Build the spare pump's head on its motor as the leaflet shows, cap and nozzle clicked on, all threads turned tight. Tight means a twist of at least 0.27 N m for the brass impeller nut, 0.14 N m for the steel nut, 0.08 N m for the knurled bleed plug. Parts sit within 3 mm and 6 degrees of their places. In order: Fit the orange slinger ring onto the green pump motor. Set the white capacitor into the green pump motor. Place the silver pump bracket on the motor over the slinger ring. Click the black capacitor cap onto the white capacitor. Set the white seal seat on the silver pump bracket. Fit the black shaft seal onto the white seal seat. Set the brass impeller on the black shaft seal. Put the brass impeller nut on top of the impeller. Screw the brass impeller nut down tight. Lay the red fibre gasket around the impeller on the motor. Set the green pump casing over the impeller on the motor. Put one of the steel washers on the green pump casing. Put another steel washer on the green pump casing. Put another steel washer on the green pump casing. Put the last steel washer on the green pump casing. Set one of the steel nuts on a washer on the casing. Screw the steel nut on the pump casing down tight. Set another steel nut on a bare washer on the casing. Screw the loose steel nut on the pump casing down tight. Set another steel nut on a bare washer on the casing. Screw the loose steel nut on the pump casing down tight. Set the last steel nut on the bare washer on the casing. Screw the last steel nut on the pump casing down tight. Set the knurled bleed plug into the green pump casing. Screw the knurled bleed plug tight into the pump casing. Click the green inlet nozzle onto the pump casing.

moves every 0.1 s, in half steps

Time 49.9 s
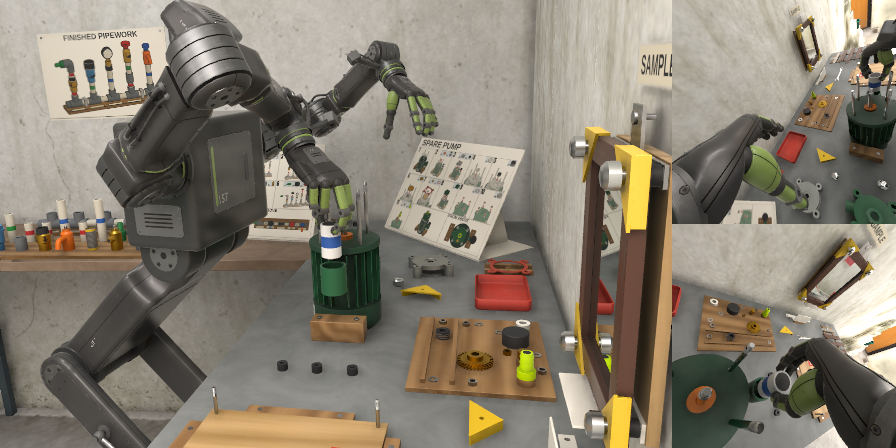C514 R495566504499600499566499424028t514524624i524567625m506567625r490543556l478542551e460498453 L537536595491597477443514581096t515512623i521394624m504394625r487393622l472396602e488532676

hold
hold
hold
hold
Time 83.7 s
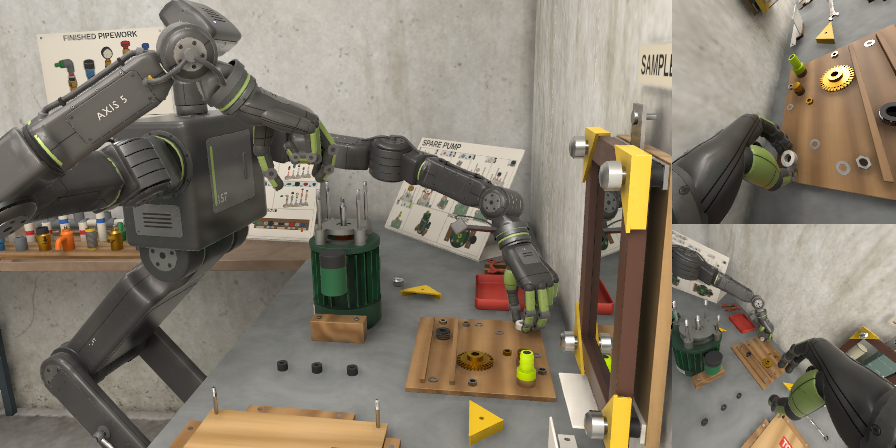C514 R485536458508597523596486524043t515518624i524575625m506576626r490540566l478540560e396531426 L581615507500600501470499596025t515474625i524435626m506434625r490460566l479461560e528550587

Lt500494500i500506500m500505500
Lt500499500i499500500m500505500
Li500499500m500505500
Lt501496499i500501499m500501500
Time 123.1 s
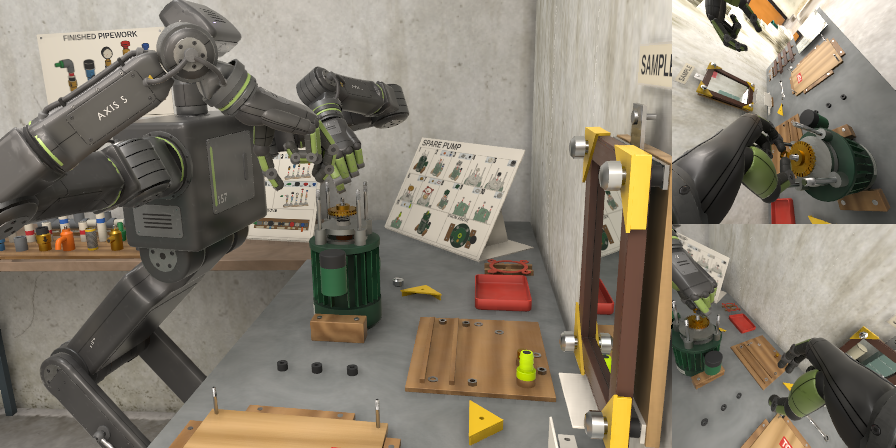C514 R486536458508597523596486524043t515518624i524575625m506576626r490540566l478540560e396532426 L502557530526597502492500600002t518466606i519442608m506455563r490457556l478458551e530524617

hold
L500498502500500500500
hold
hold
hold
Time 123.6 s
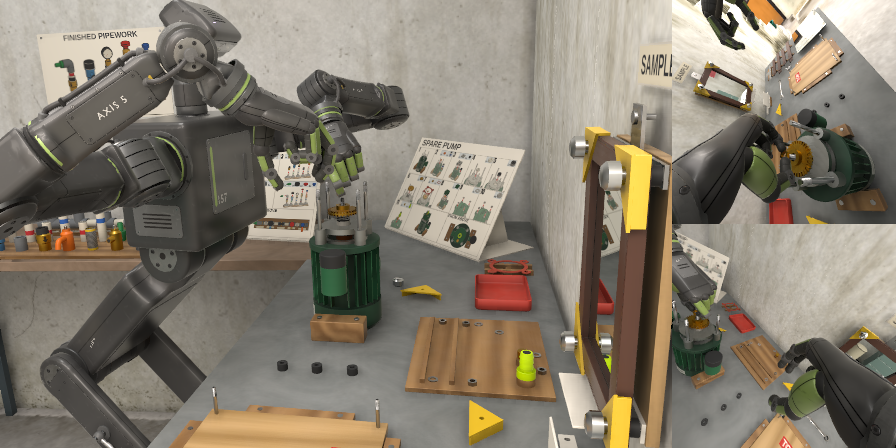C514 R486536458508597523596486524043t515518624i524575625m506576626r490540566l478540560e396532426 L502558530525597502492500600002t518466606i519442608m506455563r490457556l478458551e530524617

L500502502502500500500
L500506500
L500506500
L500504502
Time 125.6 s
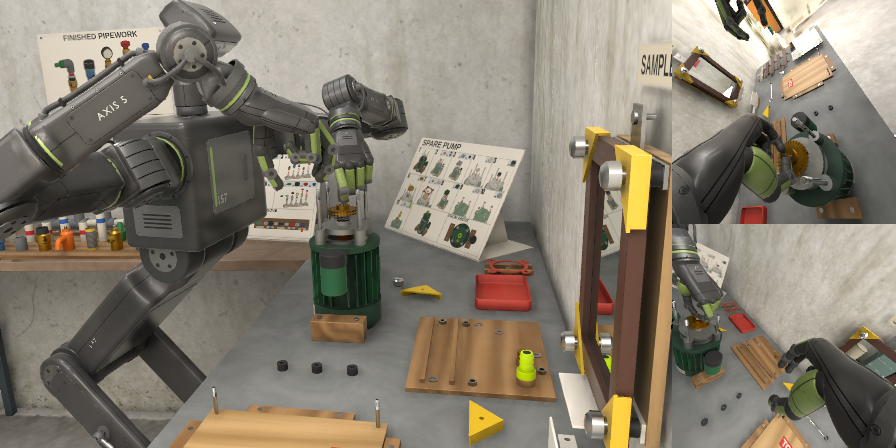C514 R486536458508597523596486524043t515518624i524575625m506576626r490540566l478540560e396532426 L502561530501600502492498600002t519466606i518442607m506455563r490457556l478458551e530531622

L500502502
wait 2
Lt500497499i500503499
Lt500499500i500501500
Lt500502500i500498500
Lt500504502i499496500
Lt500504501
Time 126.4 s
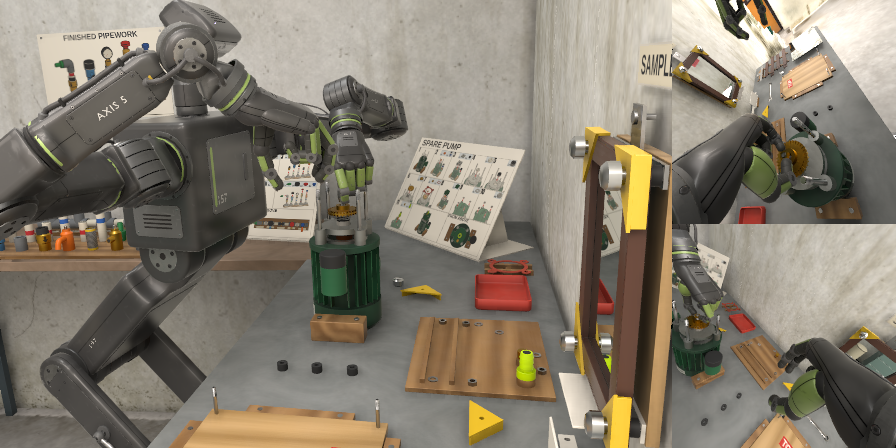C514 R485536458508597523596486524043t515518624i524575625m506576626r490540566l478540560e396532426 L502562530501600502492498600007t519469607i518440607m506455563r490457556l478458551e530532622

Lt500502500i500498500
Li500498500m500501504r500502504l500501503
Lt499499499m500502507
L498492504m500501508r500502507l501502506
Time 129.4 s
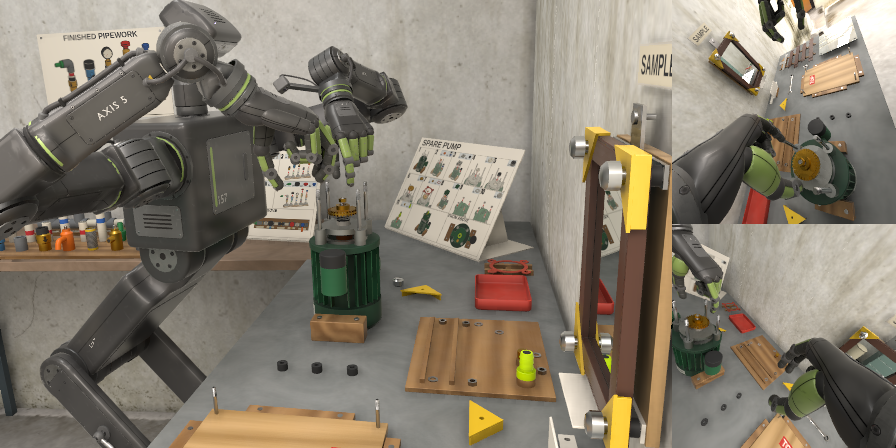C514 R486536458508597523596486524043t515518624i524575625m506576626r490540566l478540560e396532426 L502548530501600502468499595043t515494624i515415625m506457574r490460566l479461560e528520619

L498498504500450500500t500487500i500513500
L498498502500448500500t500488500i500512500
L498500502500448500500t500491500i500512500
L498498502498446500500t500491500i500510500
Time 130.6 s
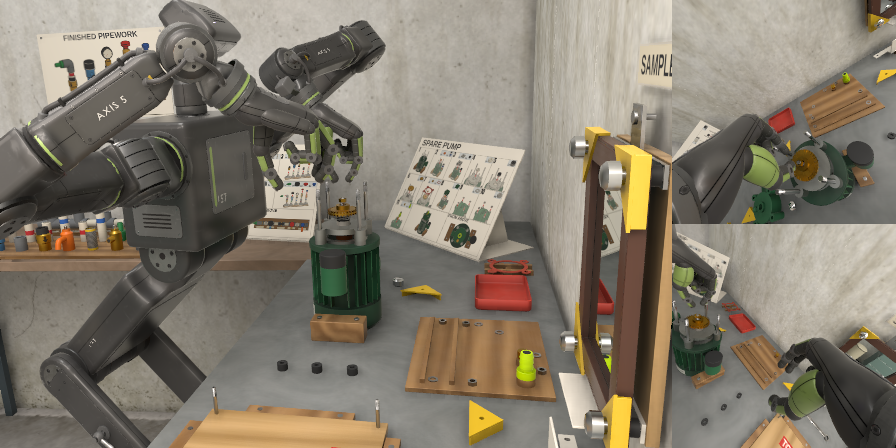C514 R485536458508597523596486524043t515518624i524575625m506576626r490540566l478540560e396532426 L501548530500600500400500500004t516468623i516440624m506457573r490460565l479461559e514489597

L498498502500446500500t500493498i501507498m500500497r500500497l500499498e452452463
L498498502500446500500t500500501i500499500m500500501r500500501l500500501e456462462
L500498502500450500500t499504502i499493502r500500502e462472464
L500498504502454500500m500500502r500500502l500500502e460472466
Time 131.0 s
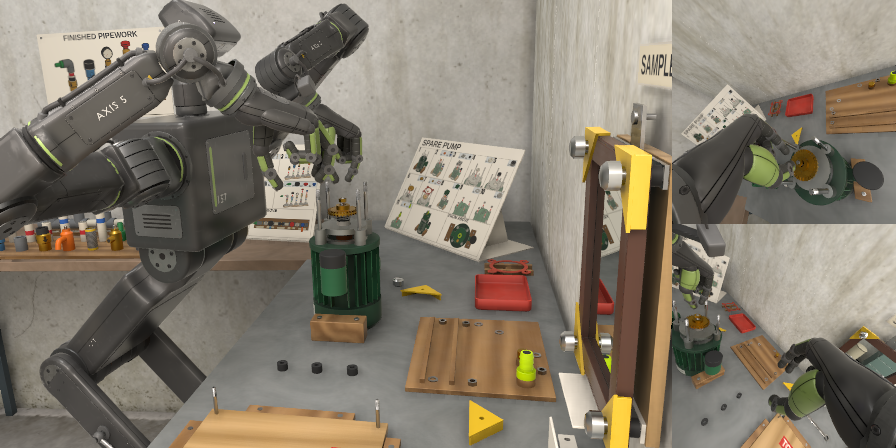C514 R485536458508597523596486524043t515518624i524575625m506576626r490540566l478540560e396532426 L501548530500600500407501462005t515468624i516439625m507457574r490460566l478461559e505481590

L500498504502458498500m500500501r500500501
L498498502500466498500t500501500l501500500
L498500502500474500500e483492481
L500502502500480500500e479488487
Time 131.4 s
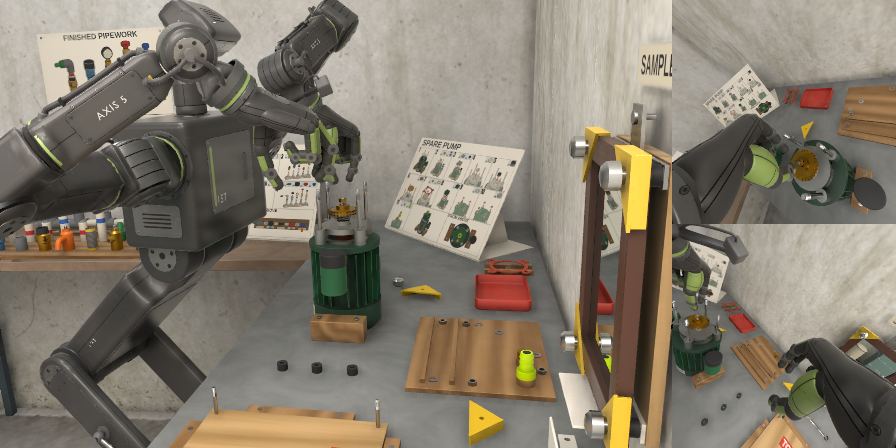C514 R485536458508597523596486524043t515518624i524575625m506576626r490540566l478540560e396531426 L501548530501600501419501441008t515470624i515437625m507457575r490460566l479461560e500478585

L500510504500490500500e481490489
L498520502e489496491
L500528502e497502488
L500534502500500500500
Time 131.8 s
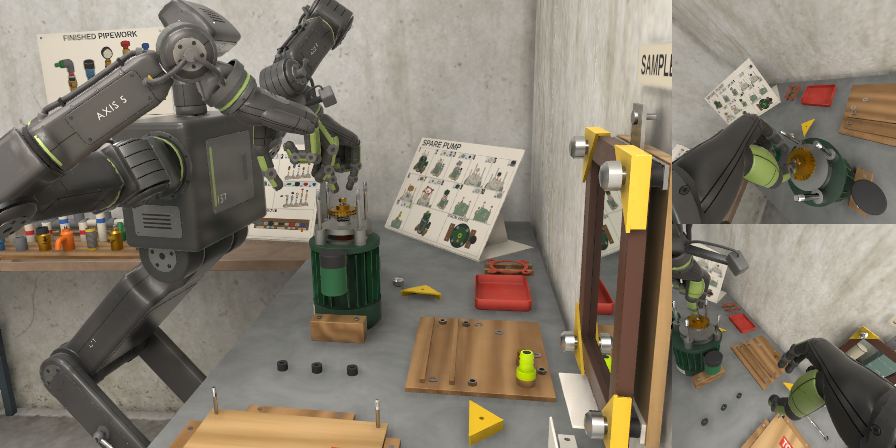C514 R485536458508597523596486524043t515518624i524575625m506576626r490540566l478540560e396531426 L501553530501600501421502439008t515470624i515437625m507457575r490460566l479461560e497477583

L500532504
L498526504t500495500i500505500
L498516502
Lt500495500i500505500
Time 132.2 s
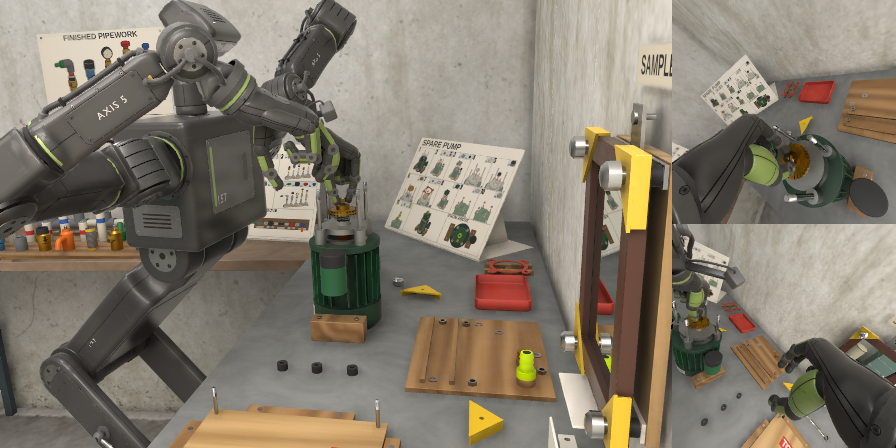C514 R485536458508597523596486524043t515518624i524575625m506576626r490540566l478540560e396531426 L501558530501600501421501439003t515467625i516440626m507457575r490460566l479461560e499479581

Lt501500500i501505500
Lt501496499i501504499
Lt501491497i502509497m500500498r500499498l500500498
Lt501485495i502513494m500500497r500500497
L500498502t501485495i502513495m500500497l501500497
Lt501485495i502514495m500500497r500500497
Lm500500497r500500497l501500497
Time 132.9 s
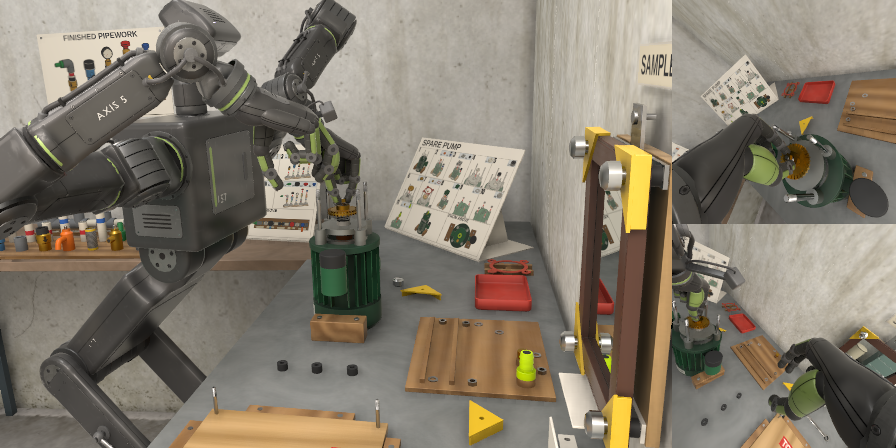C514 R485536458508597523596486524043t515518624i524575625m506576626r490540566l478540560e396531426 L501558530501600501421502439001t515465624i516442625m507457572r490460563l479461557e499479581

Lm500500497
Lm500500497r500500497l500500498
Lm500500497l500500498
L500498502500508500500
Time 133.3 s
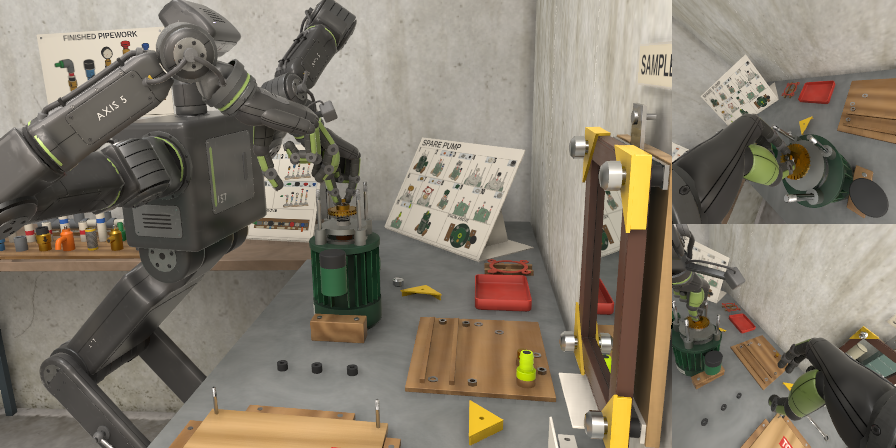C514 R485536458508597523596486524043t515518624i524575625m506576626r490540566l478540560e396531426 L501558530501600501420502440001t515465624i516443625m507456567r491460559l479461554e499479581

L500498502500548500500i502513495m500500497r499499498l500499498
L500500502500590500500
L500500502498612502500e534506580
L500498502500618502500m500499498r500499498l500499499
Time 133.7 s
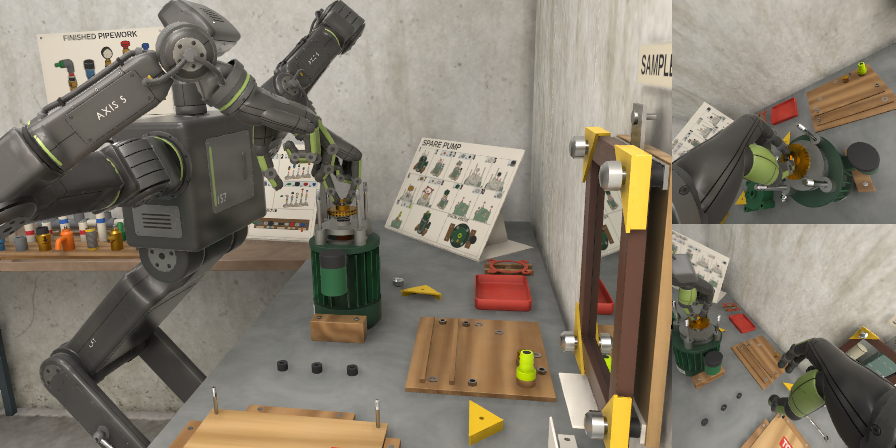C514 R485536458509597523596486524043t515518624i524575625m506576626r490540566l478540560e396531426 L501558530501600501400501501001t515465624i516442625m507456565r490459558l479460552e504479592

L500498502500616500500
L498498500500614500500
L498498502500610500500e546566606
L498498502498606500500m500500499r500498499l500499499
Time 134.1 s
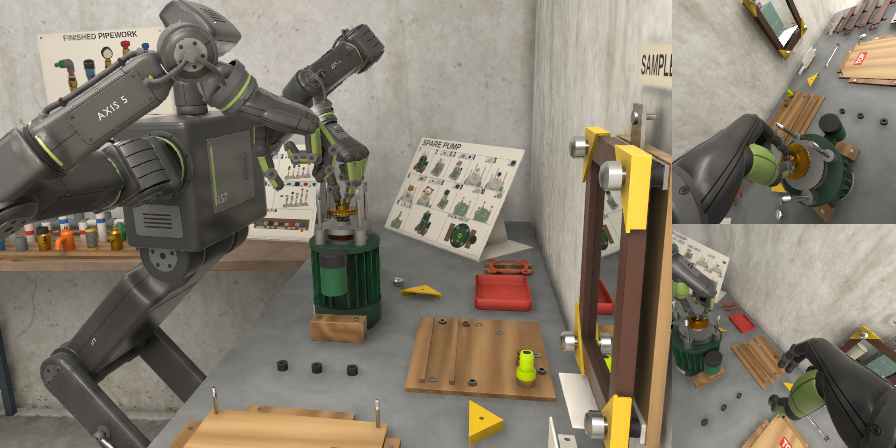C514 R486536458508597523596486524043t515518624i524575625m506576626r490540566l478540560e396532426 L501558530501600501434500575001t515465624i516442625m507455564r490459556l478459551e515490614

L498498502498598500500
L498498502500590500500e525564555
L500498502500588500500e528572533
L498498502500590500500e543606512
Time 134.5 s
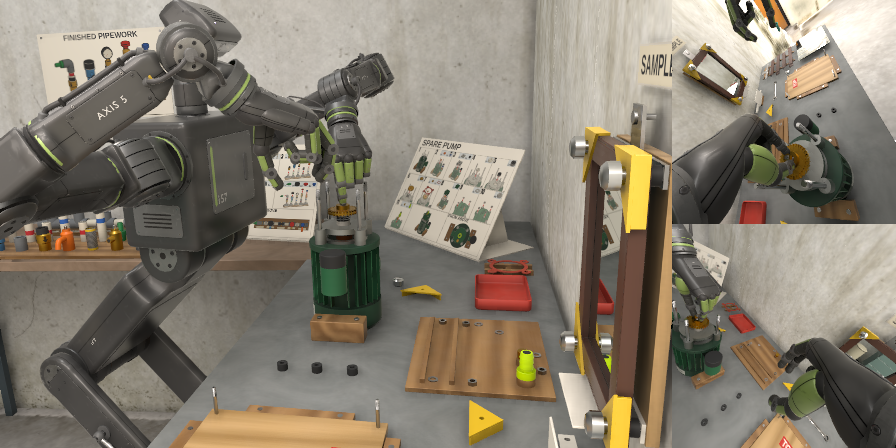C514 R485536458509597523596486524043t515518624i524575625m506576626r490540566l478540560e396532426 L501558530501600501494499600001t515465624i516442625m507455563r490457556l478458551e521505627

L500498502500590500500e543612490
L500498502500594500500
L498498502500600500500
L498498502498606500500
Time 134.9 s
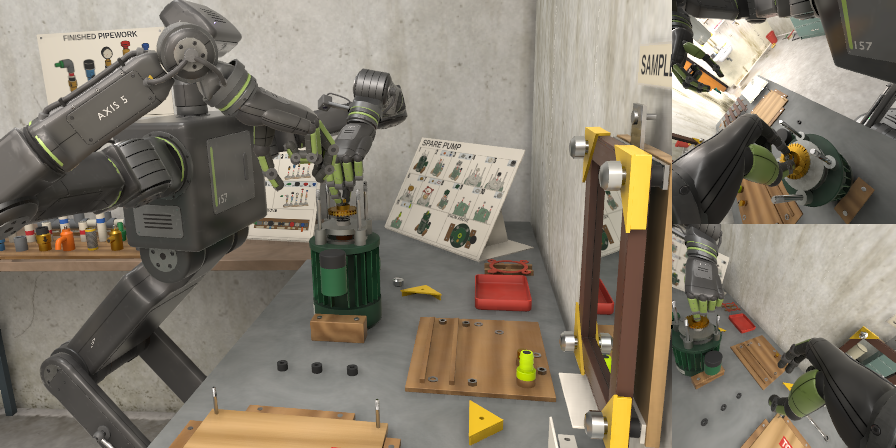C514 R486536458508597523596486524043t515518624i524575625m506576626r490540566l478540560e396532426 L501558530501600501562499579001t515465624i516442625m507455563r490457556l478458551e529524621

L498498502498614500500e517536415
L498498502500616498500
L498498502500618498500
L498498504500618500500e494506392
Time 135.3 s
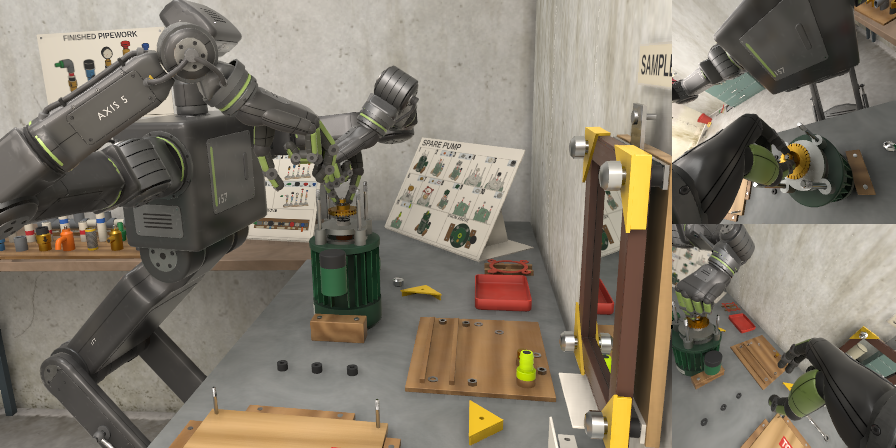C514 R486536458508597523596486524043t515518624i524575625m506576626r490540566l478540560e396532426 L501558530500600500599500515001t515465624i516442625m507455563r490457556l478458551e531531601

L498498504500618498500e485468403
L498498502500602498500t501491497i502509497e478434425
L498498504502558498500t500498499i500502499e482442461
Lt500501500i500498500
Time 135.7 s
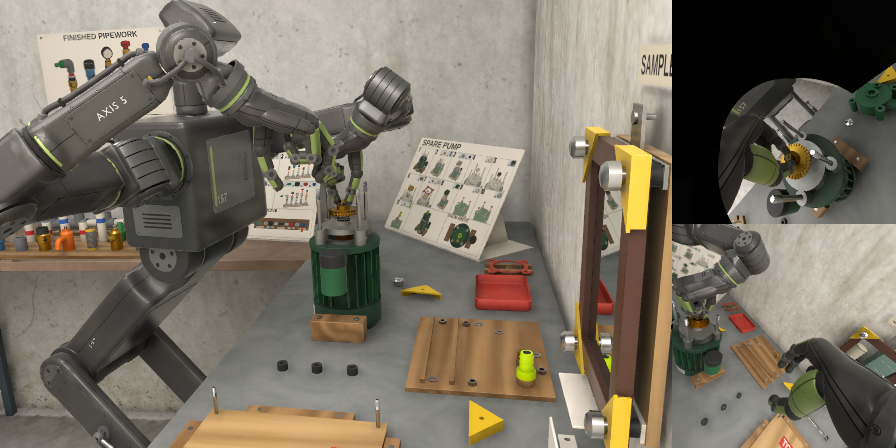C514 R485537458508597523596486524043t515518624i524575625m506576626r490540566l478540560e396532426 L501558530499600500586501448003t516466624i516442625m507455563r490457556l478458551e528523586

Lt499503500i499496500
Lt499503500
hold
Lt500501500i500498500m500500502r500501502l500501501
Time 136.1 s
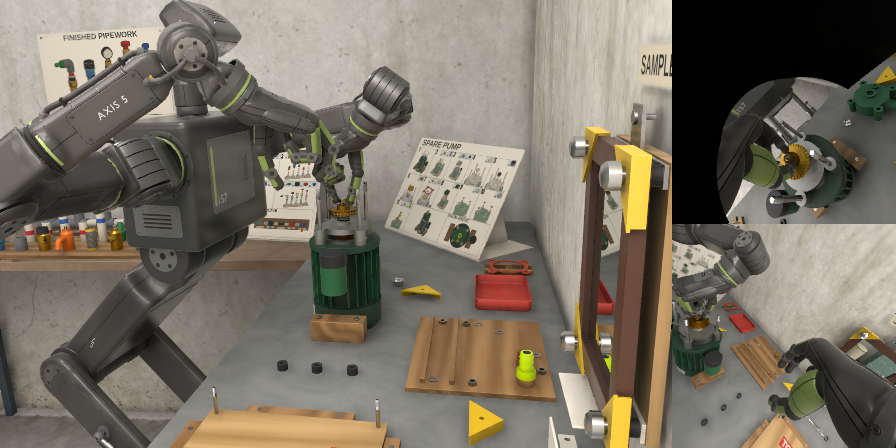C514 R486536458508597523596486524043t515518624i524575625m506576626r490540566l478540560e396532426 L501558530500600501586500448008t515469624i515438625m507455563r490457556l478458551e528522586

L498500502500486498500m500503504r500503503l501502505e501492510
L498500502500442498500m500501507r500502506l500502504
L500498504500400498500m500500504r500501504l501502504e513492585
L500498504498384500500m500500503r500500503l500501504e508486606
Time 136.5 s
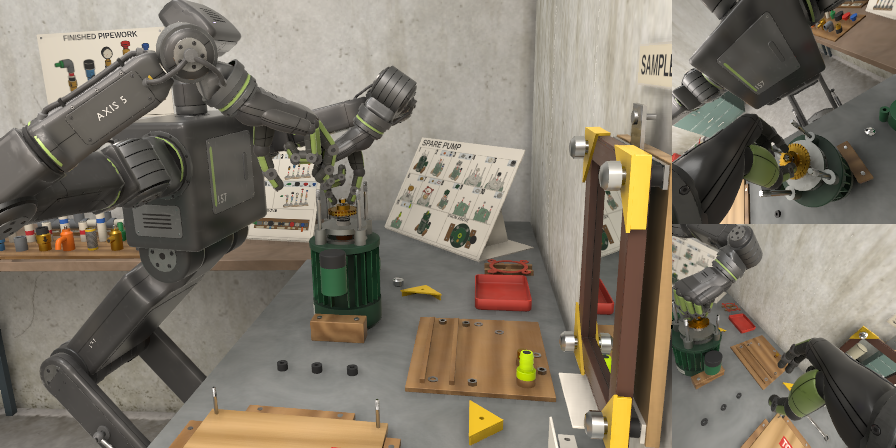C514 R486536458508597523596486524043t515518624i524575625m506576626r490540566l478540560e396531426 L501558530501600501599499485007t515469624i516437625m507457568r490459561l478460555e529521595

L500496504498380500500m499500502r500499504l501500504
L500498502498378500500e488474609
L498496500498386500500m500500502r500500502
L498496502498406502500m500500502r500500502l500500501e474458574
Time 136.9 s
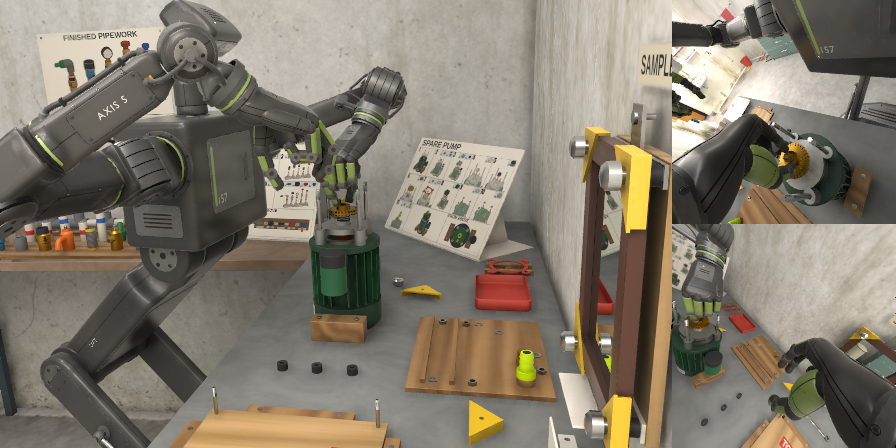C514 R485536458508597523596486524043t515518624i524575625m506576626r490540566l478540560e396532426 L501558530501600501569498572007t515469624i516437625m506457571r490459564l479460559e527515617

L498496502498430502500m500500502r500501501
L500498502498440500500m500500502
L500500502498440498500m500500502r500501501e472452530
L500498504498440500500
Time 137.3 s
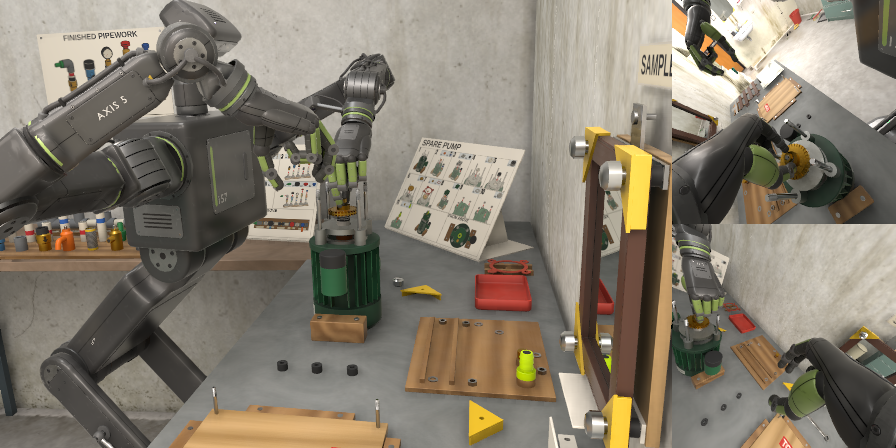C514 R486536458508597523596486524043t515518624i524575625m506576626r490540566l478540560e396532426 L501558530501600501529499596007t515469624i516437625m506457573r491460566l479461559e522506626

L498496504500440500500m500499502
L498498502500440500500e456430500
L498498502500440500500
L498498502500440500500
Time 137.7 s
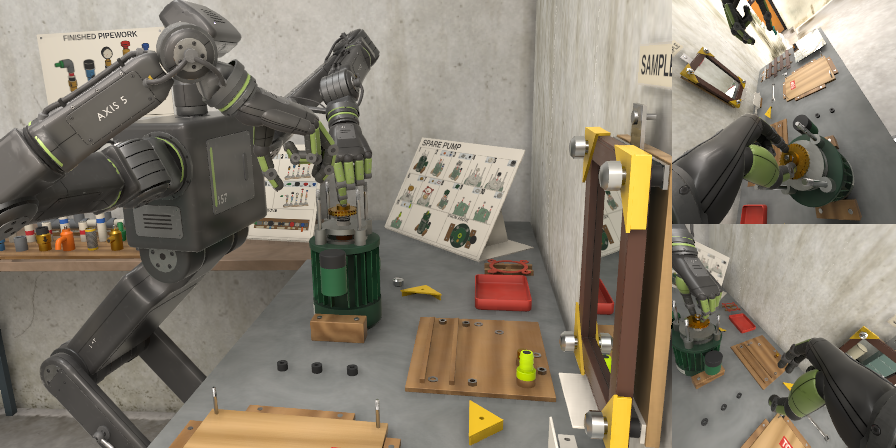C514 R485536458508597523596486524043t515518624i524575625m506576626r490540566l478540560e396532426 L501558530502600501484499599008t515469624i516437625m507456575r491460566l479461559e513492627

L500498502500440500500
L500498502500440500500
L500498502500434500500
L500498502500420500500e440436433
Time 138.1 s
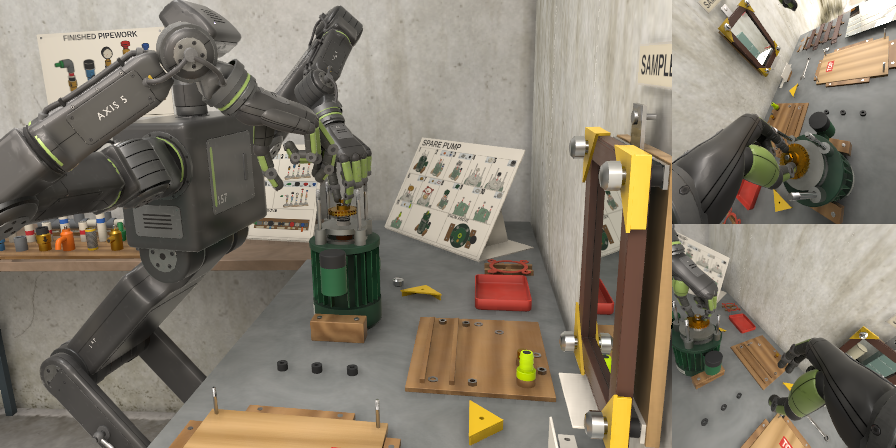C514 R485536458508597523596486524043t515518624i524575625m506576626r490540566l478540560e396532426 L502558530502600501441500581008t515469624i516437625m507456575r491460566l479461559e503479620

L500498502498404500500e449446417
L500500502498392500500e469470404
L500500502500386500500e496498394
L500500502500380500500
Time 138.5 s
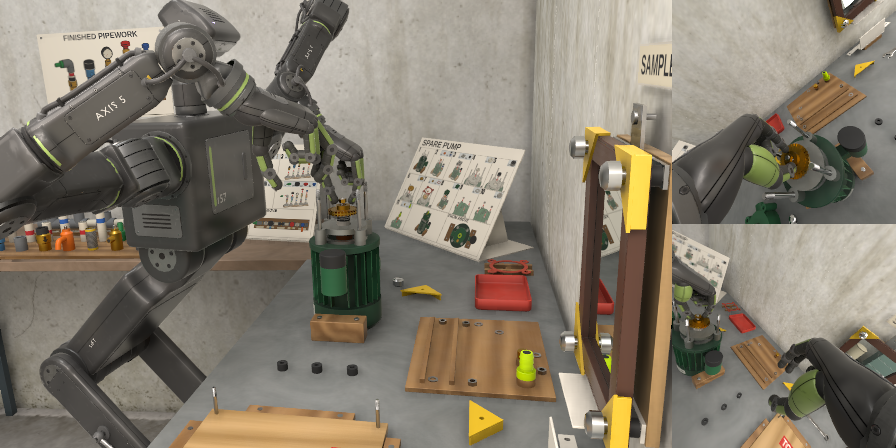C514 R485536458508597523596486524043t515518624i524575625m506576626r490540566l478540560e396532426 L501558530502600501401502513008t515469624i516437625m507456575r491460566l479461559e496472600

L500500502500378500500t500497500i500503500
L498500502500380500500t500495500i500505500e491520406
L496500502498382502500t499500500e544556425
L498500504500420502500t500501500i501505500e556556455
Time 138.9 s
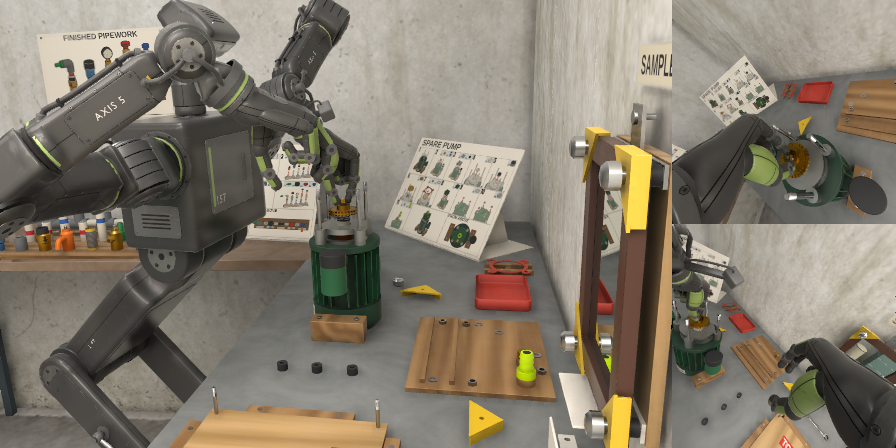C514 R485536458509597523596486524043t515518624i524575625m506576626r490540566l478540560e396532426 L501558530501600501425501434004t515467624i515439626m507456575r491460566l479461559e496477581

Lt500497499i501504499m500500499e535534482
L500500502500534500500t501490497i502509497m500500497r499499498l500500498
L498500502498588500500t501485496i502512495r500500497
L498498502500614500500i502512495m500500497l501500497e542514572
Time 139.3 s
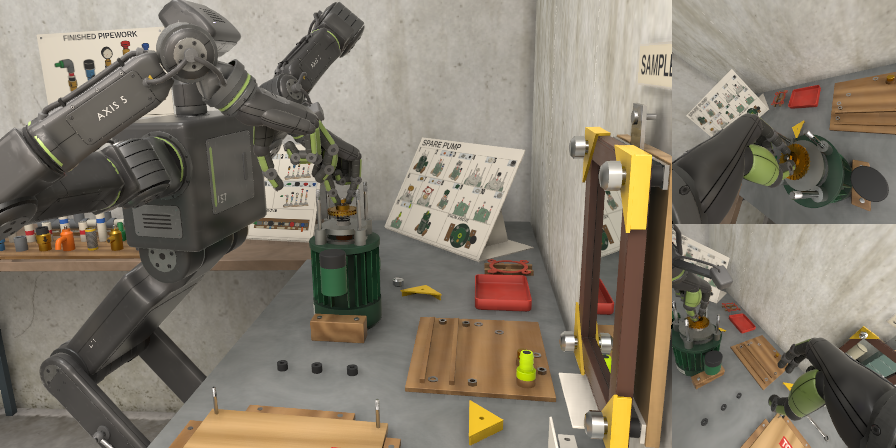C514 R485536458509597523596486524043t515518624i524575625m506576626r490540566l478540560e396531426 L501558530501600501407502464001t516465624i516442625m507456572r490460564l478461558e503481584

L500498502500620502500t501487496i502513495m500500497r500500497
L500498502500620502500m500500497r500500497l501499498
L500498502500622500500m500500497l500500498e552546609
L500498502498616500500m500500497r500500497l500500498
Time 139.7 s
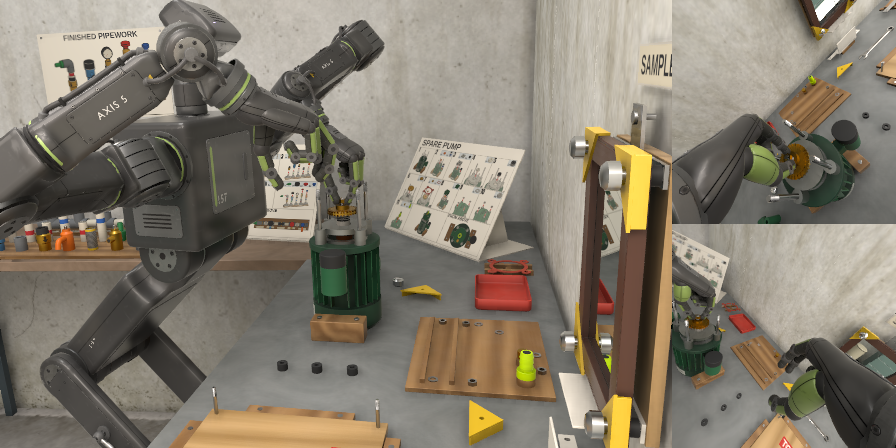C514 R486536458509597523596486524043t515518624i524575625m506576626r490540566l478540560e396531426 L501558530502600501413501550001t516465624i517442625m507456568r490460561l479460555e514488604

L498498502498608500500
L500498502500594500500m500500497r500500497l500499498e527564585
L500496502500578500500
L498496502500566502500m500500497r500499498l500499498
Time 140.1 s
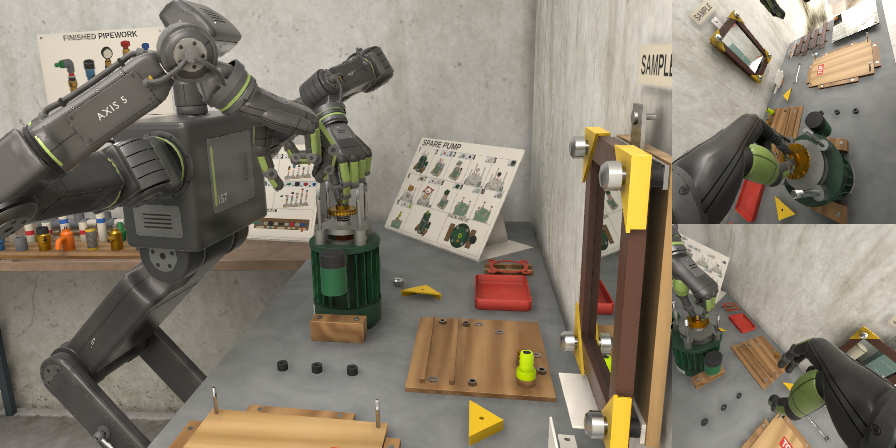C514 R485536458508597523596486524043t515518624i524575625m506576626r490540566l478540560e396532426 L502558530502600501461500592001t516465624i517442625m507456565r490460558l479459553e521502622

L498498502500560502500
L500498502498560502500
L500498502498560502500t500488496m500499498r499499499l500499499
L498496502500560500500
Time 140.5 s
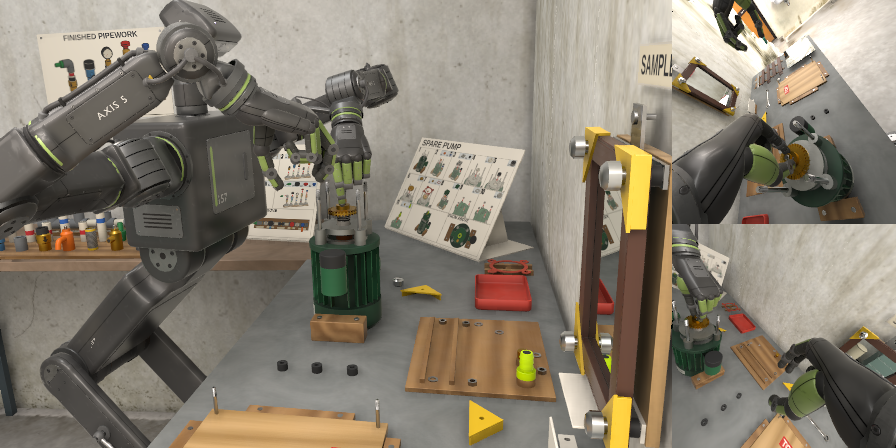C514 R486536458508597523596486524043t515518624i524575625m506576626r490540566l478540560e396532426 L501558530501600501505499600001t516465624i517442625m507455563r490459557l478459552e524512627

L498496502500560500500e514534491
L498498502500560500500t499488496r500499499
L498498502500560500500
L498496502500562500500
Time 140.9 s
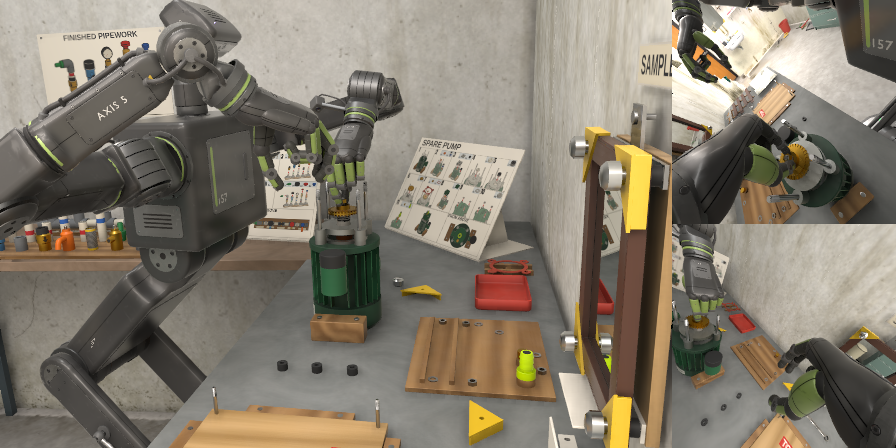C514 R486536458508597523596486524043t515518624i524575625m506576626r490540566l478540560e396532426 L501558530501600501543499590001t515465624i517442625m507455562r490458556l478458551e527520624

L498496502500562500500
L498496502498548500500e508514469
L498496502498524500500
hold
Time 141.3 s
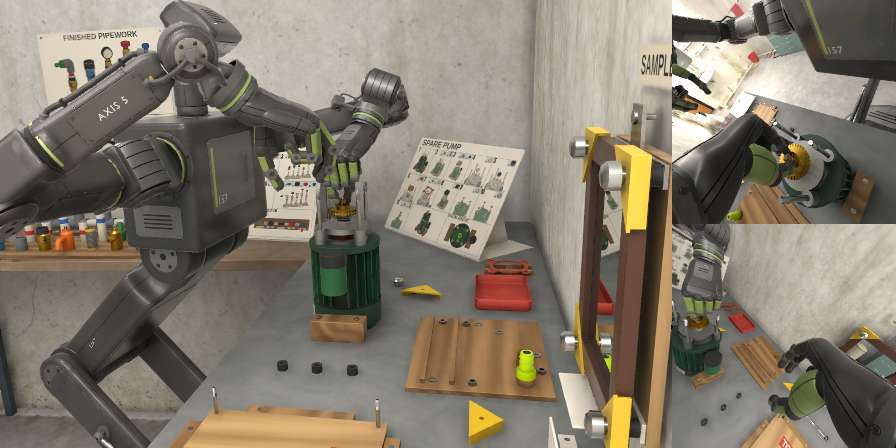C514 R486536458508597523596486524043t515518624i524575625m506576626r490540566l478540560e396532426 L501558530500600500570500571002t515465624i517442625m507455562r490458556l478458551e529524618

hold
hold
hold
hold
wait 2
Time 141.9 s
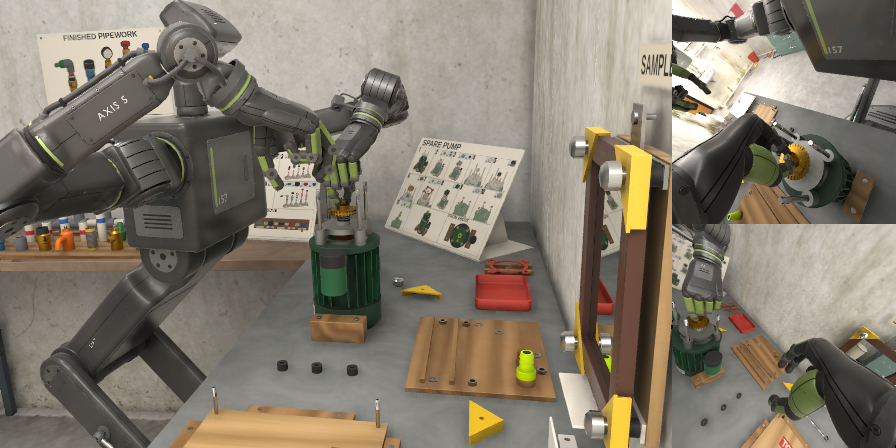C514 R486536458508597523596486524043t515518624i524575625m506576626r490540566l478540560e396532426 L501558530500600500570500571002t515465624i517442625m507455562r490458556l478458551e529524618

L498496502500548498500t501487495r500499500
L498496502500598498500
L500496500502618500500e508520389
L498496502502622500500
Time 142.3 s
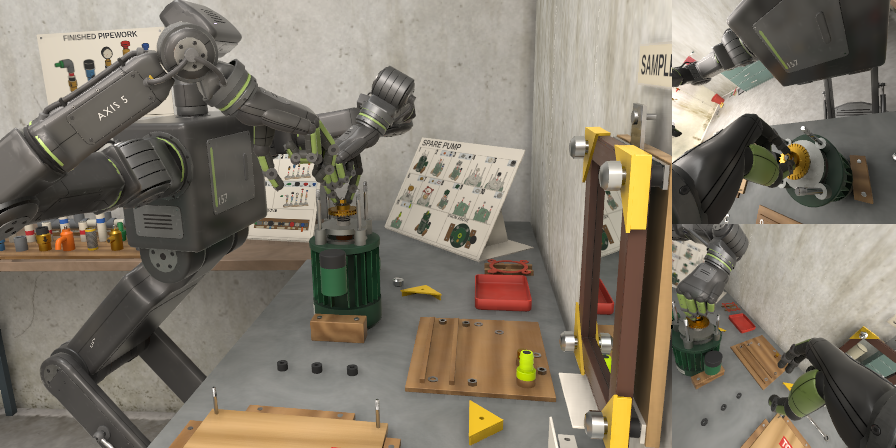C514 R486536458508597523596486524043t515518624i524575625m506576626r490540566l478540560e396532426 L501558530501600500598499522001t516465624i517442625m507455562r490457556l478458551e531528604

L498496502500622500500e488492390
L498496504500614500500t500491497i501510496e479458411
L498496504500570500500t500497499i500503499e481450449
L498496502502526500500t500501500i500499500
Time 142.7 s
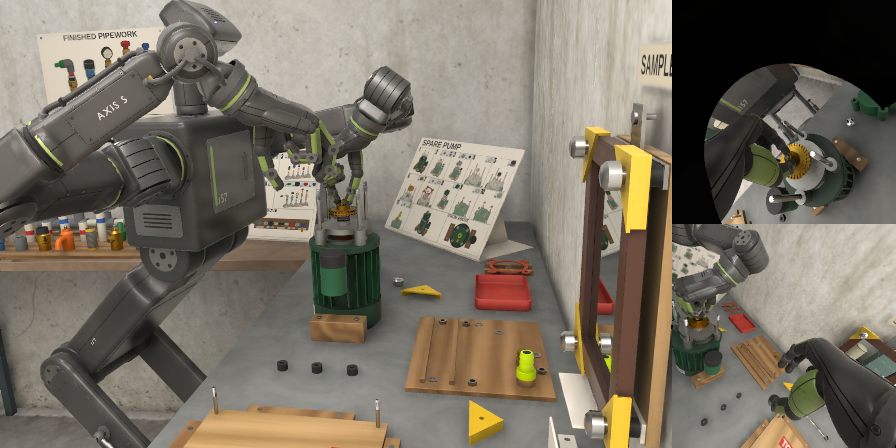C514 R485536458508597523596486524043t515518624i524575625m506576626r490540566l478540560e396532426 L501558530500600500587500450002t517466624i516442625m507455562r490457556l478458551e528523587

Lt499503500i500497500
L500498504500500498500i500497500
hold
Li500498500m500500502r500501502l500501501
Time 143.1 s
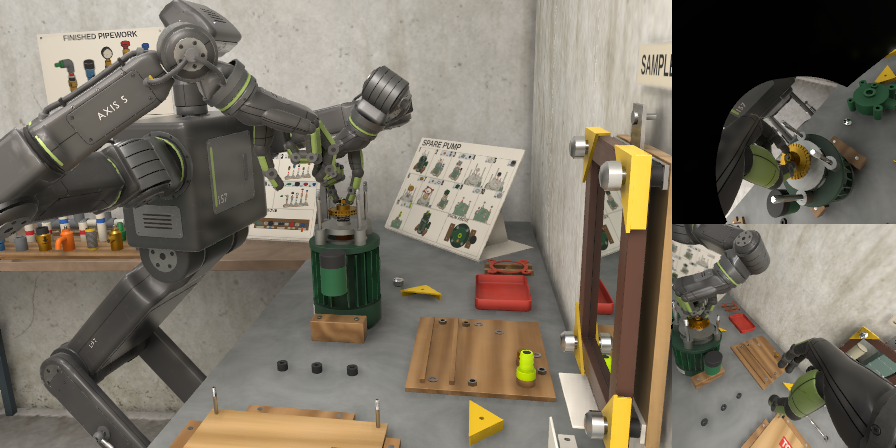C514 R486536458508597523596486524043t515518624i524575625m506576626r490540566l478540560e396532426 L501558530500600500585500448006t516468624i516439625m507455562r490457556l478458551e527522586

Li499498500m500500504r500503503l501502503
Lm500501508r500502506l501503504
Lt499501500m500501505r500500504l501501505
L498500504r500500503
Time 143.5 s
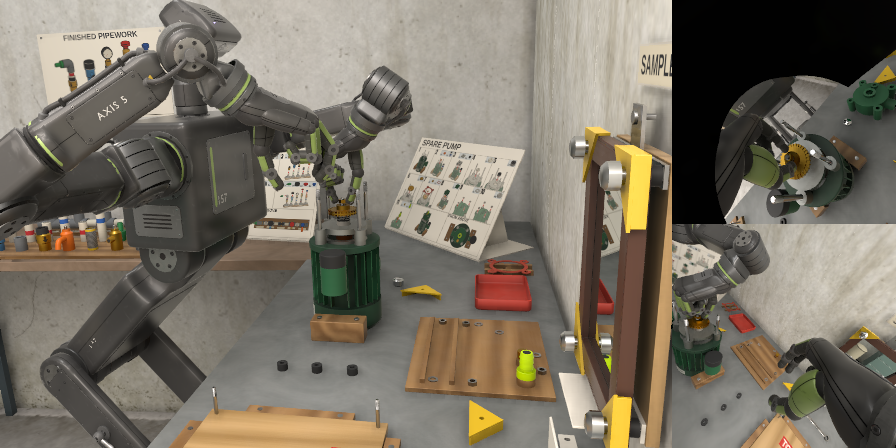C514 R486536458508597523596486524043t515518624i524575625m506576626r490540566l478540560e396532426 L501558530500600500586500448007t516468624i515437625m507456569r490459561l479461555e527522586

Lt499501501m500501504r500500502l500501503
Lr500500502l500500502
Lr500500502l500500502
Lm499500502r500500502
